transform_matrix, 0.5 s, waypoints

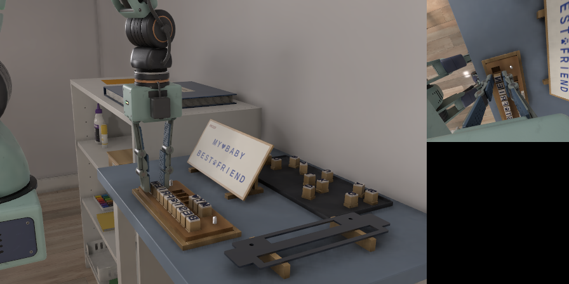R 320 77 43, 0 0 -100, 100 -1 0, 25. Base. Camera 59 -674 333, 44 86 -26, 89 -46 0
matrix: 0.005 1.000 -0.003 0.320 1.000 -0.005 0.000 0.077 0.000 -0.003 -1.000 0.043; gripper: 0.025
base: 0.000 0.000 0.000

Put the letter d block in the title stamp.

matrix: 0.162 0.987 -0.002 0.347 0.987 -0.162 0.001 0.063 0.000 -0.002 -1.000 0.093
